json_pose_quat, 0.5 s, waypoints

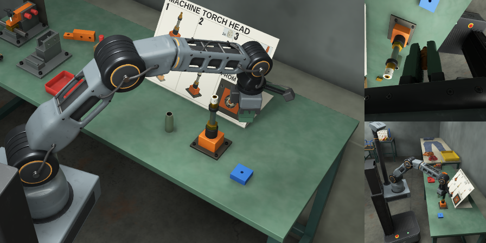R 411 -433 238, 1 0 -100, -95 -32 0, 10. Base. Camera -646 -593 1261, 67 21 -71, 33 -94 3
{"arm": {"position": [0.411, -0.433, 0.238], "rotation": [0.001, -0.814, 0.581, -0.003], "gripper": 0.010}, "base": [0.000, 0.000, 0.000]}

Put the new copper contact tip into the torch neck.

{"arm": {"position": [0.471, -0.349, 0.271], "rotation": [0.003, -0.892, 0.453, -0.001], "gripper": 0.000}}
